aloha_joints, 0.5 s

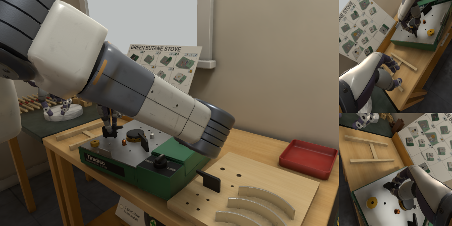R joints 48 32 -69 126 26 -87 56, 445 -31 882, 2 -2 -100, 92 39 1, 2, tips 15 38 124, 23 55 125, 6 54 125, -10 43 56, -22 42 51. L joints 89 70 -105 131 64 -43 25, 430 185 918, -1 0 -100, -71 70 0, 24, tips 15 -28 124, 24 -67 125, 6 -67 125, -10 -40 66, -22 -39 60. Torso joints 691. Base. Camera -119 -509 1186, 85 40 -34, 41 -91 -3
[1.550, 1.218, -1.836, 2.285, 1.116, -0.757, 0.444, 0.25, 0.015, -0.028, 0.124, 0.024, -0.067, 0.125, 0.006, -0.067, 0.125, -0.010, -0.040, 0.066, -0.022, -0.039, 0.060, 0.838, 0.553, -1.210, 2.202, 0.450, -1.521, 0.970, 0.02, 0.015, 0.038, 0.124, 0.023, 0.055, 0.125, 0.006, 0.054, 0.125, -0.010, 0.043, 0.056, -0.022, 0.042, 0.051, 0.691, 0.000, 0.000, 0.000]

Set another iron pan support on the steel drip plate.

[1.550, 1.218, -1.836, 2.285, 1.117, -0.757, 0.443, 0.25, 0.016, -0.027, 0.124, 0.024, -0.067, 0.125, 0.006, -0.066, 0.126, -0.010, -0.040, 0.066, -0.021, -0.039, 0.060, 0.825, 0.555, -1.218, 2.193, 0.433, -1.504, 0.970, 0.00, 0.015, 0.040, 0.124, 0.023, 0.054, 0.125, 0.006, 0.053, 0.125, -0.010, 0.043, 0.056, -0.021, 0.042, 0.051, 0.691, 0.000, 0.000, 0.000]
